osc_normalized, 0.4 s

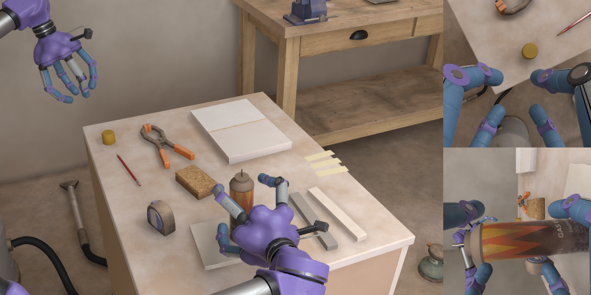R 676 -468 941, 58 80 -16, -63 32 -71, 116, tips 0 -69 179, 67 0 179, 0 67 179, -67 0 179. L 812 182 979, 16 -31 -94, -27 -93 26, 56, tips 0 38 179, 38 0 179, 0 -38 179, -38 0 179. Camera -51 -923 1637, 69 48 -54, 57 -82 -1

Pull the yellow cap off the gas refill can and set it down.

[-0.218, -0.293, 0.157, 0.000, 0.000, 0.000, -0.19, 0.000, 0.000, 0.000, -0.007, 0.001, -0.004, 0.000, 0.000, 0.000, 0.000, 0.000, 0.000, 0.000, 0.000, 0.000, 0.000, 0.000, 0.000, 0.42, 0.000, 0.000, 0.000, 0.000, 0.000, 0.000, 0.000, 0.000, 0.000, 0.000, 0.000, 0.000]
